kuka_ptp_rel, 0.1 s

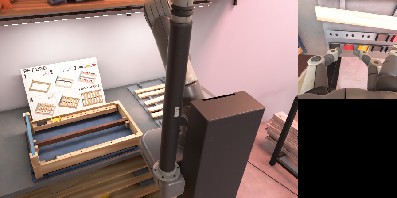R joints -21 33 -48 124 21 50 21, 441 -148 109, -9 1 -100, 10 -100 -2, 33, tips 0 -29 176, 30 125 157, 0 27 178, -30 125 157. Torso joints 836. Base. Camera -590 444 919, 78 -32 -54, -36 -93 3

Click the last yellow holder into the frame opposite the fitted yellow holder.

PTP_REL {A1 2.73, A2 0.96, A3 -0.03, A4 -0.81, A5 0.06, A6 0.31, A7 -2.66}
GRIP(33.4)
